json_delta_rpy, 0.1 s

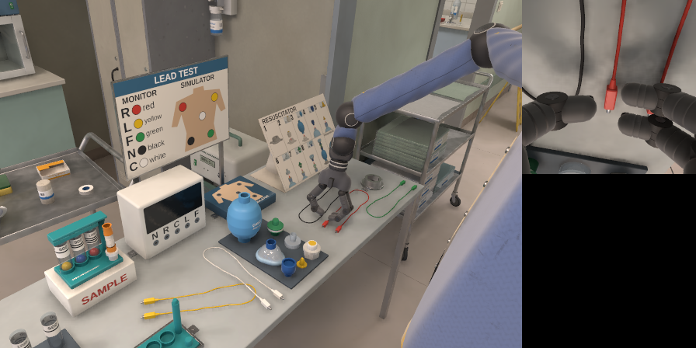R 685 -388 30, -5 22 -97, -96 -27 -1, 20, tips 0 -23 158, 15 20 160, -15 20 160. Base. Camera 31 584 862, 61 -61 -50, -69 -72 2

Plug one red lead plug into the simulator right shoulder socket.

{"arm": {"position": {"x": -0.6, "y": 0.8, "z": -2.0}, "rotation": {"roll": 0.1, "pitch": 0.0, "yaw": 0.3}}}
